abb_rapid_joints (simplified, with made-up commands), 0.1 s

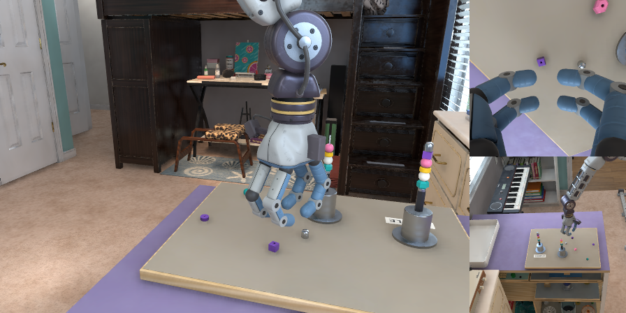R joints 9 62 84 1 34 -38, 824 -94 78, 0 1 -100, 88 48 1, 22, tips 18 -19 130, 18 18 130, -18 19 130, -18 -19 130. Torso joints 551. Base. Camera 631 -570 334, 22 93 -30, 97 -23 0
MoveAbsJ [8.6,61.9,83.7,0.7,34.3,-37.7], v10, fine, tool0;
g_MoveTo 21.9;
Set_thumb [18.4,-19.4,130.1];
Set_index [18.4,18.5,130.2];
Set_middle [-18.4,19.1,130.4];
Set_ring [-18.4,-18.9,130.5];
Set_torso [550.7];
Set_base [0.0,0.0,0.0];

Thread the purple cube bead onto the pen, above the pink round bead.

MoveAbsJ [9.1,64.9,83.1,0.8,31.8,-45.7], v300, fine, tool0;
g_MoveTo 22.2;
Set_thumb [18.4,-19.4,129.8];
Set_index [18.4,18.8,130.3];
Set_middle [-18.4,19.0,130.3];
Set_ring [-18.4,-18.8,130.4];
Set_base [0.0,-0.1,0.0];
